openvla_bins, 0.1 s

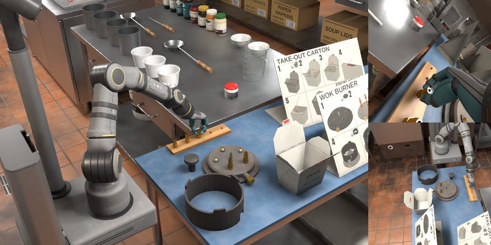R 58 36 1726, 5 84 55, 91 -27 33, 10, tips 13 27 105, 20 50 106, 6 48 105. Base. Camera 1906, -5 -83 -55

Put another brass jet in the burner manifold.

128 124 125 128 127 127 0 128 128 128 128 128 128 128 128 128 128 128 128
